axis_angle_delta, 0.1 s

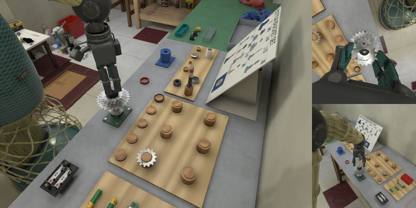R 624 -100 162, -1 0 -100, -51 86 0, 64. Camera 837 -535 546, -10 68 -73, 99 14 -1

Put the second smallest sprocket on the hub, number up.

position: -0.1 0.0 -1.0; rotation: 0.62 0.03 -0.78 0.6; gripper: 5.2
